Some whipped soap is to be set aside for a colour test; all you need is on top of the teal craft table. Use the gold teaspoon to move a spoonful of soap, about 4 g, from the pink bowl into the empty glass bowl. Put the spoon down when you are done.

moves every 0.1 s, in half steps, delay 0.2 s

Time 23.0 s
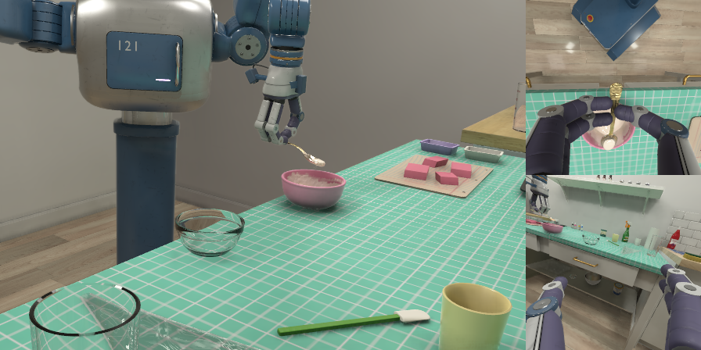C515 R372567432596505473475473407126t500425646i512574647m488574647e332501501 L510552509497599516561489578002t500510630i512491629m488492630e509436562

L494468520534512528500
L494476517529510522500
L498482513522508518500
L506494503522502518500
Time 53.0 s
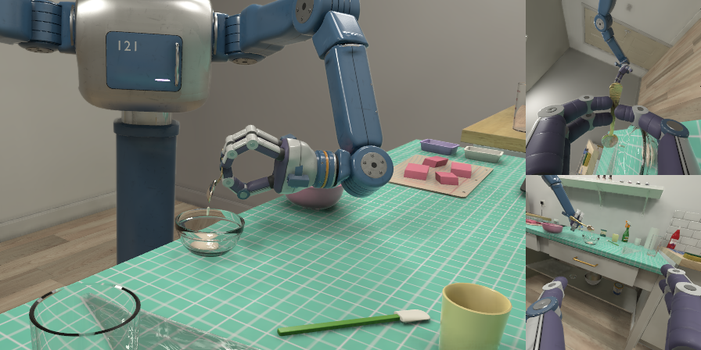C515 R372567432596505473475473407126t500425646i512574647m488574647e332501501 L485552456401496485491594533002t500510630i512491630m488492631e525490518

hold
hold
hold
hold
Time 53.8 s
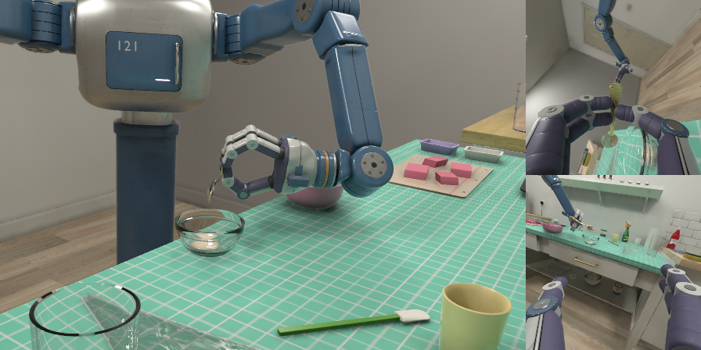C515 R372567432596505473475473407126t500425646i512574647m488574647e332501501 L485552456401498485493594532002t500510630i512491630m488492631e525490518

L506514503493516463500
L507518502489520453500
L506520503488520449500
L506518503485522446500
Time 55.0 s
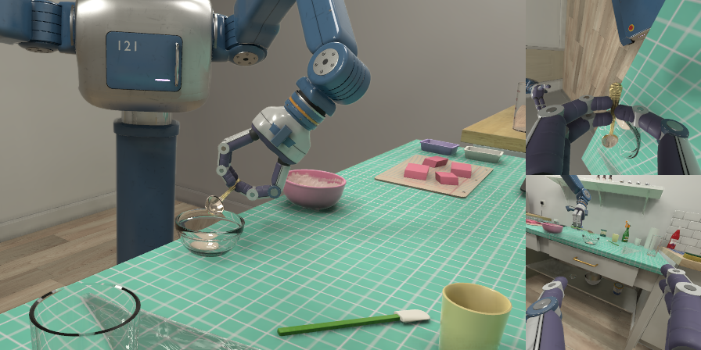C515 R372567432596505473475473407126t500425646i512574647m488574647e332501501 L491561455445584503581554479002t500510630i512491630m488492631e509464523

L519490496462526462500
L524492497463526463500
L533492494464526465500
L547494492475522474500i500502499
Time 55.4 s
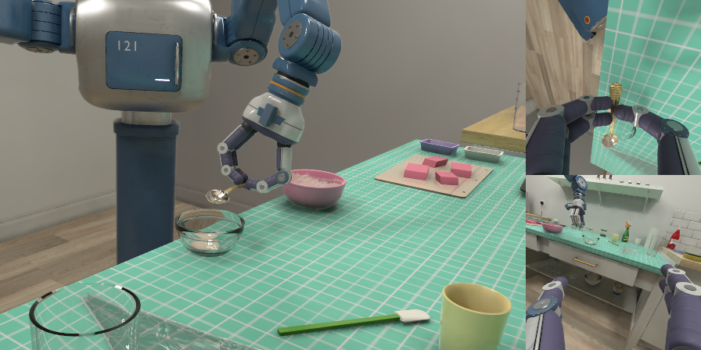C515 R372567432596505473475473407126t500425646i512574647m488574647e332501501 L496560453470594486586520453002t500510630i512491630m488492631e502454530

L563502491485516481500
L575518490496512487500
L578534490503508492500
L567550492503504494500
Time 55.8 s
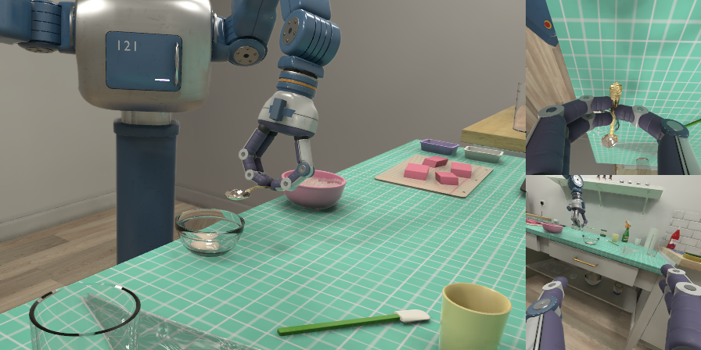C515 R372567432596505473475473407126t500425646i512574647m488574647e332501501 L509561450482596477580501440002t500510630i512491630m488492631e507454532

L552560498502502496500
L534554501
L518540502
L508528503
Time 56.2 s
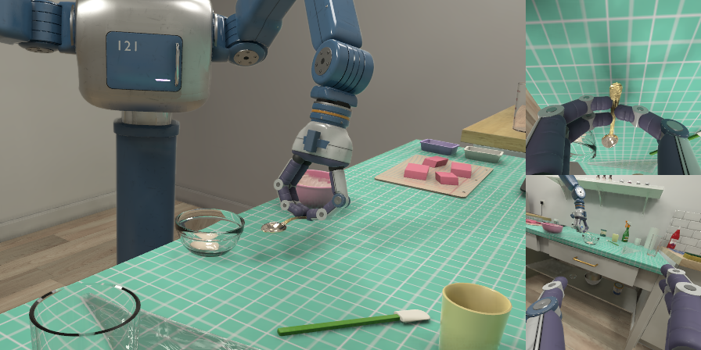C515 R372567432596506473475473407126t500425646i512574647m488574647e332501501 L520572448484596479579500438002t500510630i512491630m488492631e515464527

L501520504
L498510504
L500504506
L500500506
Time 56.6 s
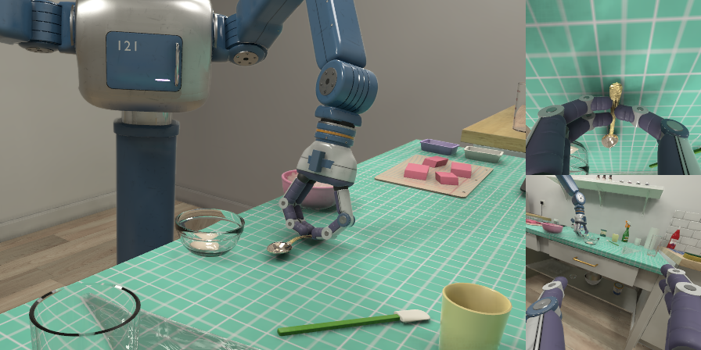C515 R372567432596505473475473407126t500425646i512574647m488574647e332501501 L521577448484597479579500438002t500510630i512491630m488492631e516467525

hold
hold
hold
Lt500499499i500501499m500502498
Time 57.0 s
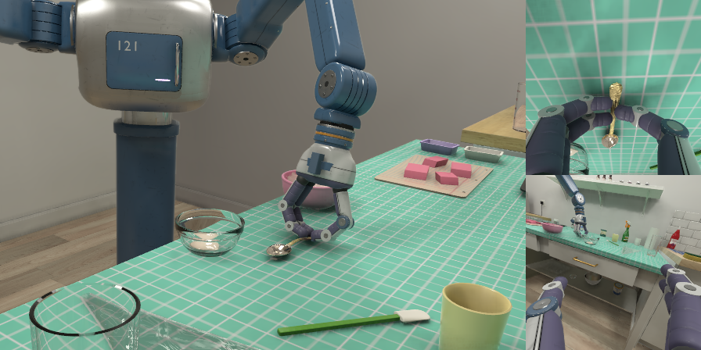C515 R372567432596505473475473407126t500425646i512574647m488574647e332501501 L521578448484597479579500438002t500510630i512491630m488492631e516467525

L501498504t500499500i500501500m500501500
Lt500502500i500498500m500498500
Lt500504500i500496500m500496500
Lt500509501i500491500m500490500
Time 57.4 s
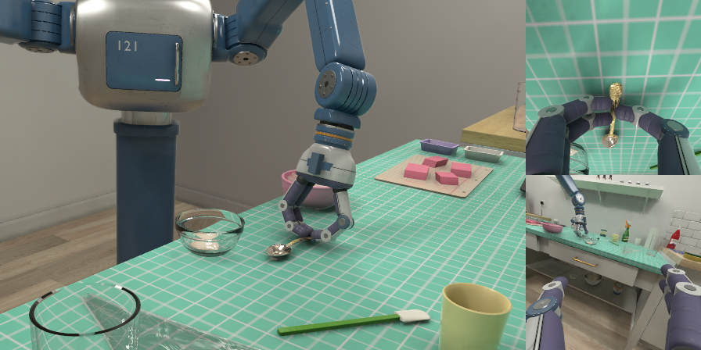C515 R372567432596505473475473407126t500425646i512574647m488574647e332501501 L521578448484597479579500438002t500510630i512491630m488492631e516467525

Lt500510500i500491501m500489500
hold
hold
Li500498500
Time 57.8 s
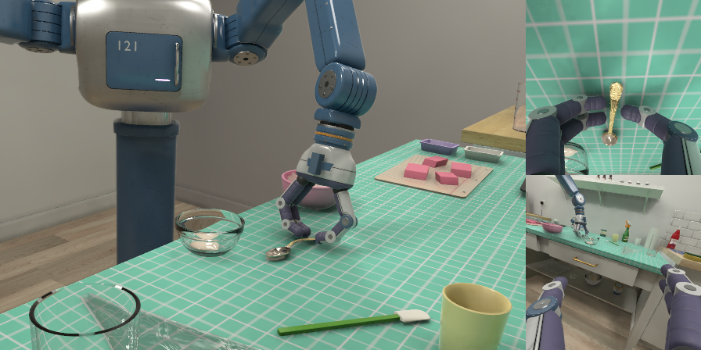C515 R372567432596505473475473407126t500425646i512574647m488574647e332501501 L521578448484597479579500438022t500520630i512482631m488481631e516467525

hold
hold
hold
L501496504
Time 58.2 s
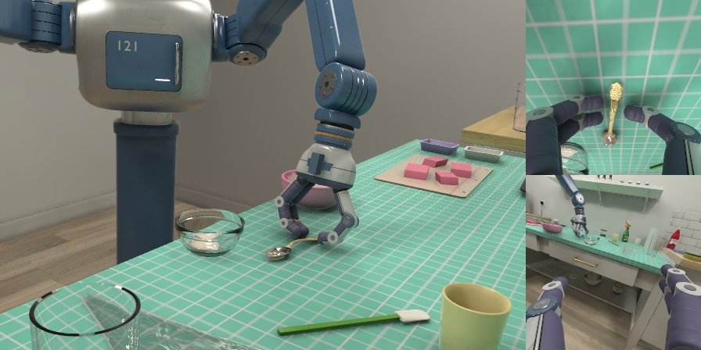C515 R372567432596505473475473407126t500425646i512574647m488574647e332501501 L521578448484597479579500438025t500522630i512480631m488480631e516467525

L501492504
L501484504
L501474507
L503460509
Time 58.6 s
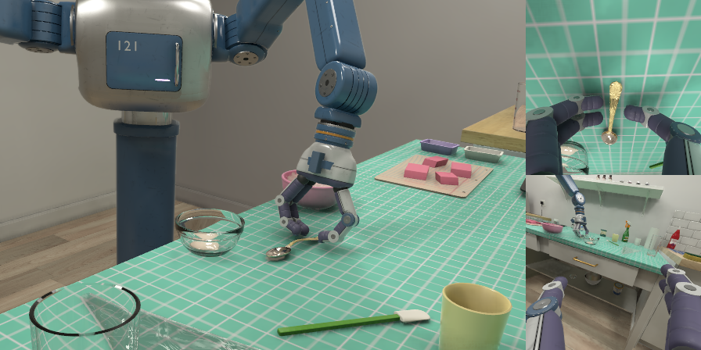C515 R372567432596505473475473407126t500425646i512574647m488574647e332501501 L521577448484597479579500438025t500522630i512480631m488480631e516466525

L507444510
L508434514
L509432516
L509440516
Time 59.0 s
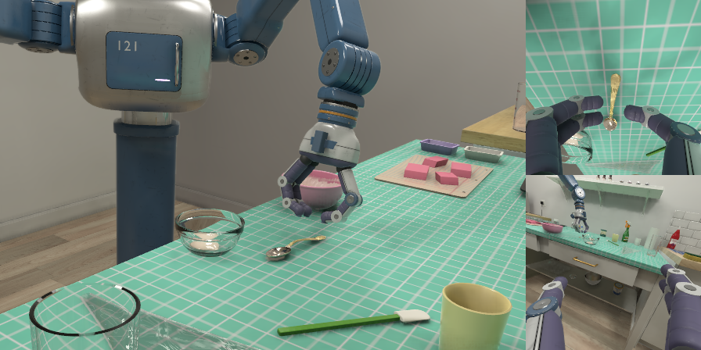C515 R372567432596505473475473407126t500425646i512574647m488574647e332501501 L522566449484596479579499438025t500522630i512480631m488480631e516460530

L508456512
L504474507
hold
L501496504
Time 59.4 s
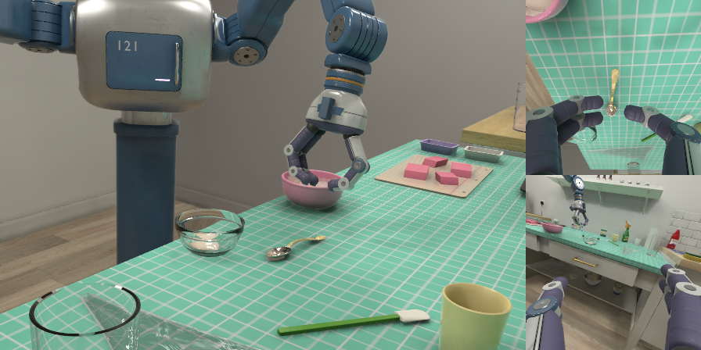C515 R372567432596505473475473407126t500425646i512574647m488574647e332501501 L524557451484596479579500438025t500522630i512480631m488480631e517455535

hold
hold
hold
hold
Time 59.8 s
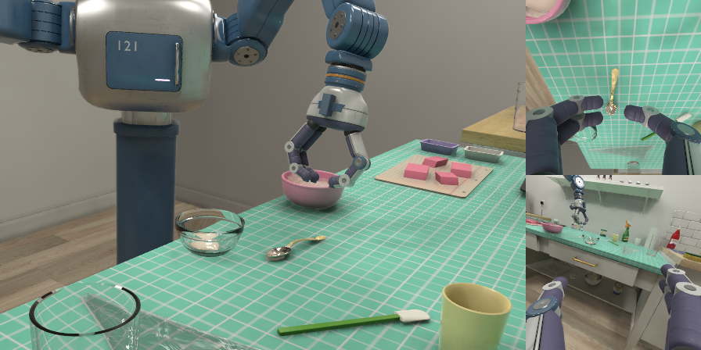C515 R372567432596505473475473407126t500425646i512574647m488574647e332501501 L524556451484597479579500438025t500522630i512480631m488480631e517455535

L501500504
hold
L503498506
hold
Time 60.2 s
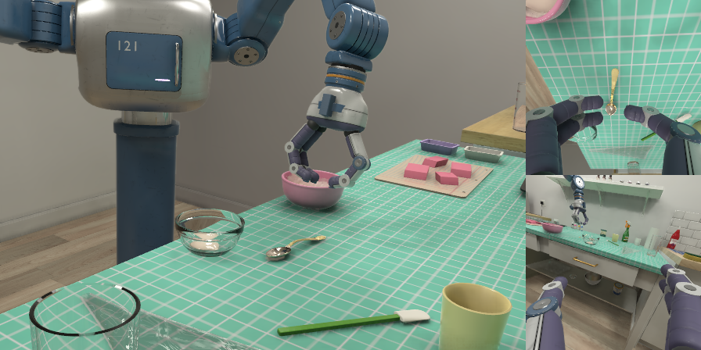C515 R372567432596505473475473407126t500425646i512574647m488574647e332501501 L524557451484597479579500438025t500522630i512480631m488480631e517456535

hold
hold
hold
hold
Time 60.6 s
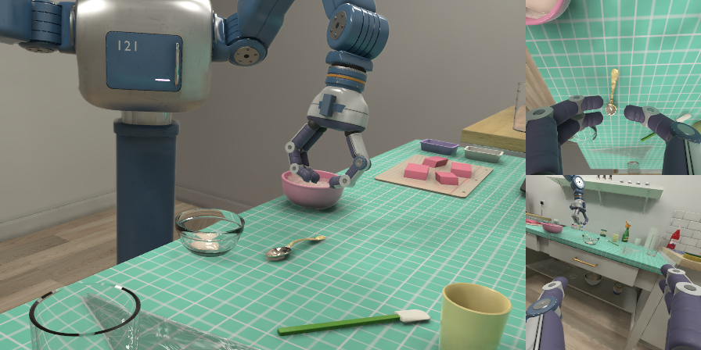C515 R372567432596505473475473407126t500425646i512574647m488574647e332501501 L524557451484597479579500438025t500522630i512480631m488480631e517455535

hold
hold
hold
hold
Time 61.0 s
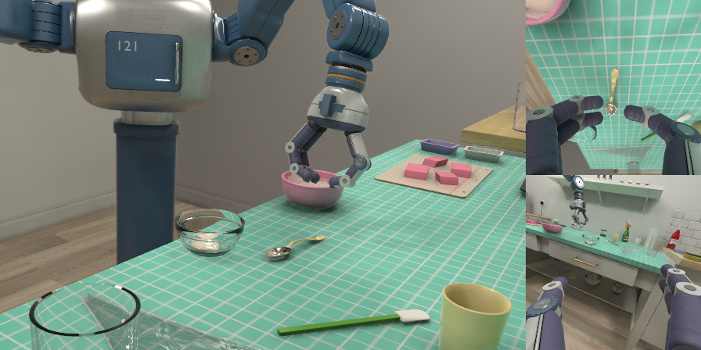C515 R372567432596505473475473407126t500425646i512574647m488574647e332501501 L524557451484597479579500438025t500522630i512480631m488480631e517455535

hold
hold
hold
hold
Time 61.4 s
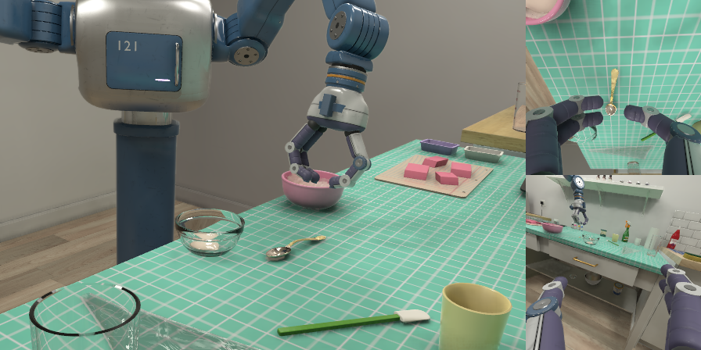C515 R372567432596505473475473407126t500425646i512574647m488574647e332501501 L524557451484597479579500438025t500522630i512480631m488480631e517455535

hold
hold
hold
hold
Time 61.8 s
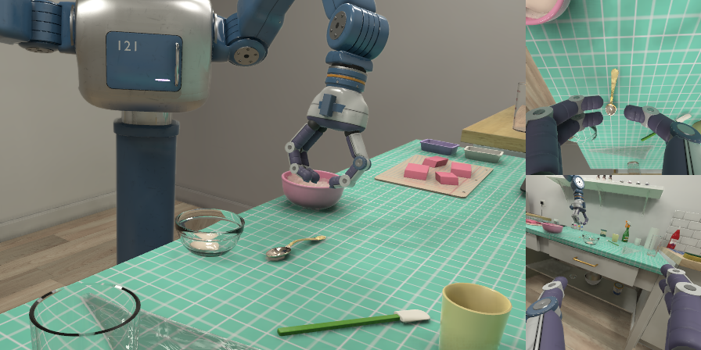C515 R372567432596505473475473407126t500425646i512574647m488574647e332501501 L524557451484597479579500438025t500522630i512480631m488480631e517455535

done
